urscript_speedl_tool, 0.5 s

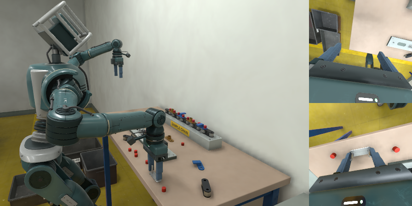R 2 444 723, 0 100 0, -43 1 90, 56. L -251 187 1527, 0 100 0, 42 0 -91, 110. Base. Camera 1316, 0 25 97, 100 0 0

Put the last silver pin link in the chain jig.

speedl(in_tool([-0.012, 0.047, -0.102, 0.00, 0.00, 0.00]), a=5) # right
rq_move(146) # right
speedl(in_tool([0.000, 0.000, 0.000, 0.00, 0.00, 0.00]), a=5) # left
rq_move(0) # left
set_base([0.000, 0.000, 0.000])
